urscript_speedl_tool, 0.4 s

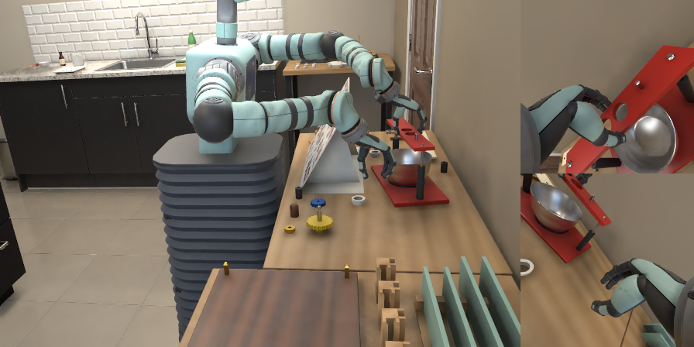R 248 459 1119, 0 100 0, 100 0 6, 32, tips 12 17 104, 20 62 106, 5 61 106. L 397 432 1364, 4 100 5, -100 4 -1, 50, tips 12 -9 104, 20 -71 105, 5 -71 106. Base. Camera 605, -3 36 93, 100 7 0

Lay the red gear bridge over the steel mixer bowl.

speedl(in_tool([0.000, 0.000, 0.000, 0.00, 0.00, 0.00]), a=5) # right
rq_move(155) # right
set_thumb([0.000, 0.000, 0.000]) # right
set_index([0.000, 0.000, 0.000]) # right
set_middle([0.000, 0.000, 0.000]) # right
speedl(in_tool([0.001, 0.004, 0.012, 0.00, 0.00, 0.00]), a=5) # left
rq_move(144) # left
set_thumb([0.000, 0.000, 0.000]) # left
set_index([0.000, 0.000, 0.000]) # left
set_middle([0.000, 0.000, 0.000]) # left
set_base([0.000, 0.000, 0.000])
